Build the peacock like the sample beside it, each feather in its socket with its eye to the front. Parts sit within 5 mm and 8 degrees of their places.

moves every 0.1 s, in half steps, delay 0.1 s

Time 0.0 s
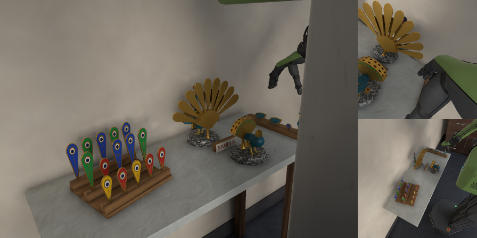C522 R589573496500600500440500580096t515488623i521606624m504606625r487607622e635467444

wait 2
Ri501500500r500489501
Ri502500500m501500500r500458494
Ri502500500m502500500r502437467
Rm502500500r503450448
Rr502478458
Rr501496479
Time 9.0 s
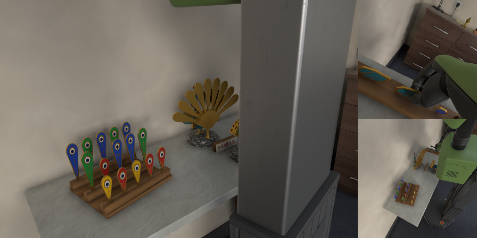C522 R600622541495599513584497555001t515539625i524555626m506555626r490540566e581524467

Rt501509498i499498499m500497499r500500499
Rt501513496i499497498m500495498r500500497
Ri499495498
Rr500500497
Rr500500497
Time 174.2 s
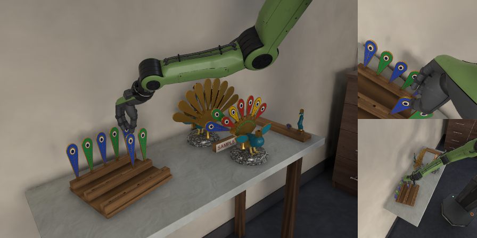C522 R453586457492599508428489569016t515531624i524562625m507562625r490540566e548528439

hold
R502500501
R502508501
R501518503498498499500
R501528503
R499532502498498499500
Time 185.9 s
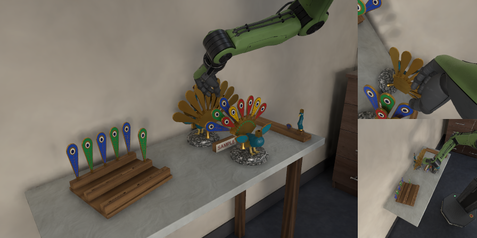C522 R519567475537586536436496577017t515531624i524563625m506563626r490540566e586513463

R425512498488496519500
R425516498488496519500
R425516496488496519500
R426516494488496519500
R426516494488494519500
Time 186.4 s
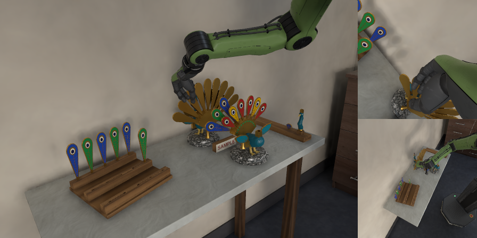C522 R499571473522594527435494575017t515531624i524563625m506563626r490540566e578521456

R424516493488494519500
R425516491488494519500
R426514490489494519500
R427514488490492518500
R428516486490492518500
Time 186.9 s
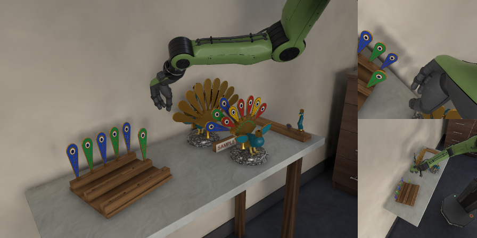C522 R478575470505598517431491572017t515531624i524563625m506563626r490540566e567527449

R428520484490492518500
R434530486488492517500
R444538489490492513500
R466540492492494508500
R486534498
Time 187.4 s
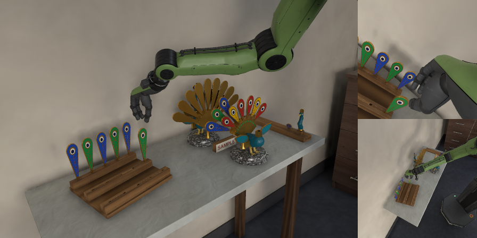C522 R462584466493599508428489569017t515531624i524563625m506563626r490540566e558530441

R497520501
R500506500499498502500
hold
R502500501500500500500
hold
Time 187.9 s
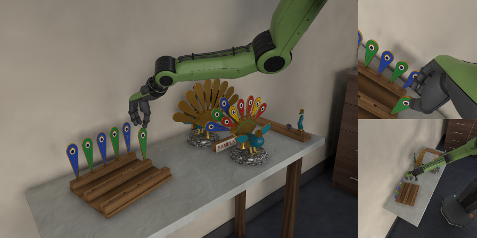C522 R462586467492599508428489568017t515531624i524563625m506563626r490540566e558531440

R502508501
R502518501499498502500
R502528501497498501500
R500532500498498499500
R498528499498498499500
R499522502
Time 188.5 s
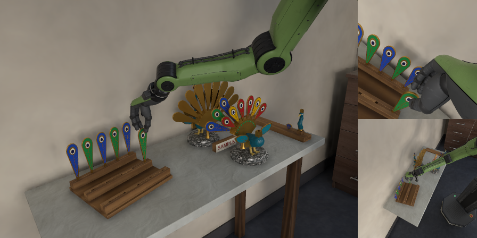C522 R462592467492600506427490567017t515531624i524563625m506563626r490540566e556532438

R499514502
hold
R501500498500500500500
hold
Rt500505500i500497500m500495499
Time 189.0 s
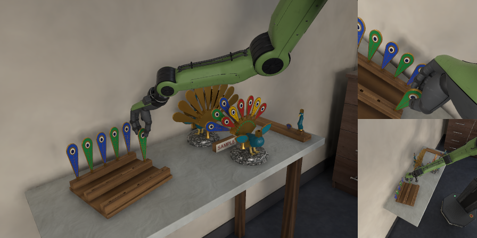C522 R462595467492600505426491567017t515531624i524563625m506563626r490540566e556532438

Ri500496500m500494499
Rt500505500m500494500
Rt500505500i500496500m500495500
Rt500505500i500496500m500495500
Rt500505500i500496500m500495500
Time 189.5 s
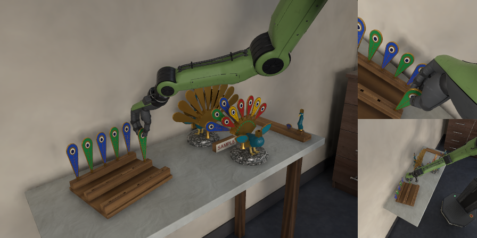C522 R462595467492600505426491567004t515537625i524558625m506555625r490540566e556532438

Rt500501500i499495500m501500500
Ri499495500m500500499
Rt500505499i499500500m500497499
Rt501510497i499499499m499495498r500500499
Rt501514495i499497498m499494497r500500497
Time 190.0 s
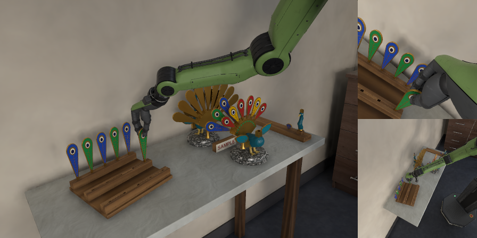C522 R462595467492600505426491567001t515538625i524555626m506554626r490540566e556532438

Ri499495498r500498499
Rt501512496m500493497
Rm500495498r500498499
Rr500498499
hold
Rr500498500
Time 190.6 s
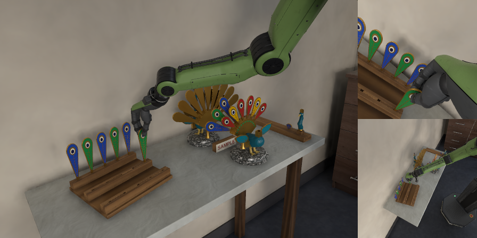C522 R462595467492600505426491567000t515540625i523555625m506554626r490536564e556532438

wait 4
R501486498
R499474497502502501500
R500466496
R504464495502502501500
R511456494503502499500
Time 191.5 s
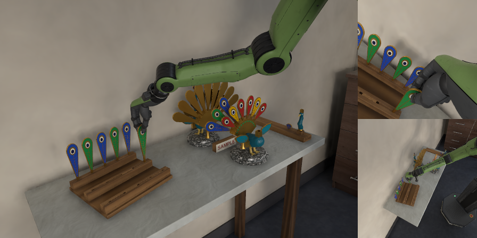C522 R462590466492599506427490568000t515540625i523555625m506554626r490536564e558531439

R521450492506502496500
R541442487508502491500
R558436482512500483500
R564440478512500481500
R560448478512498483500
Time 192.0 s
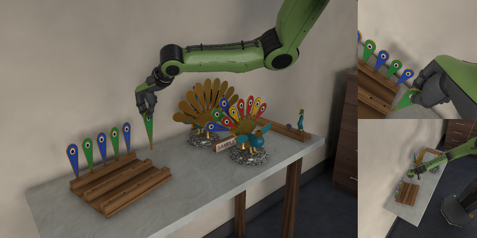C522 R472575464499599514427490568000t515540625i523555625m506554626r490536564e566529446

R546462481507498488500
R531476485504500491500
R514488493
R503496497501500498500
hold
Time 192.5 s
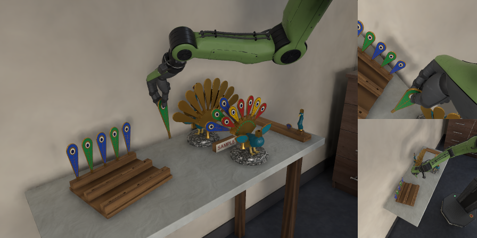C522 R482568461507598519426492567000t515540625i523555625m506554626r490536564e570527449

hold
B500500499
B497500491
B493500475
R504498502 B489500456
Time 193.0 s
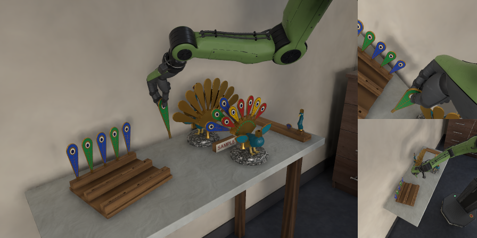C522 R483568462508598519427492568000t515540625i523555625m506554626r490536564e574527449

R507498503 B485501442
B483501434
R504500500 B482501432
B483501436
B485501445
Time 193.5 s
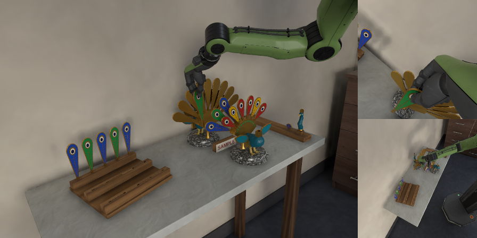C522 R523568486512598517445492583000t515540625i523555625m506554626r490536564e605527452

B489500460
B494500478
R496500500
R492500499
hold
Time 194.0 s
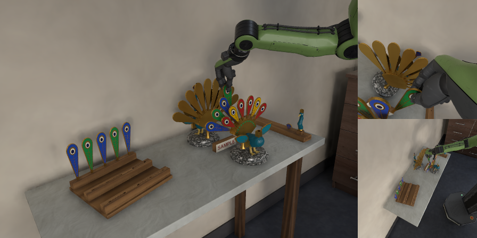C522 R536568492513598516452492587000t515540625i523555625m506554626r490536564e615527451

hold
hold
hold
hold
hold
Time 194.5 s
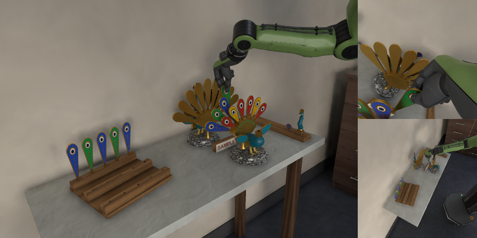C522 R535568492513598516452492587000t515540625i523555625m506554626r490536564e615527451

R497490497
R499478493
R501472483502494496500
R508472471503488493500
R515480461503480488500
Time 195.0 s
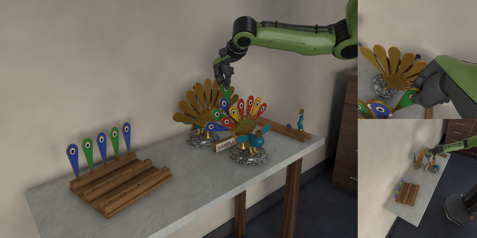C522 R535564489514597517450492586000t515540625i523555625m506554626r490536564e615527452

R518490458504476486500
R516506472500482489500
R510518491
R502516501
R500508500
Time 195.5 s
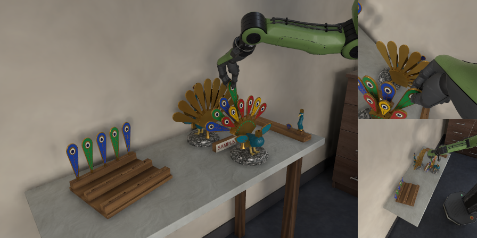C522 R539564483519596521438495578000t515540625i523555625m506554626r490536564e619527450

hold
hold
R502502501500498500500
R503508503
R503512503
